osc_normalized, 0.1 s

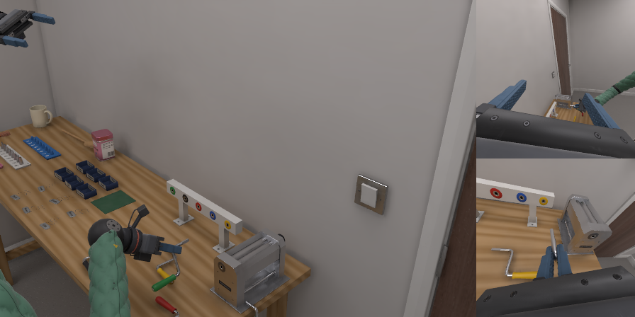R 635 -185 133, 83 -24 -51, 0 -91 42, 8. L 563 325 660, 38 -92 -7, -87 -33 -36, 110. Camera 25 -1072 960, 62 64 -45, 72 -69 0

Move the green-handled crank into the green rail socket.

[0.033, 0.145, 0.010, 0.055, 0.001, -0.002, 1.00, -0.004, 0.000, 0.001, 0.000, 0.000, 0.000, -1.00]
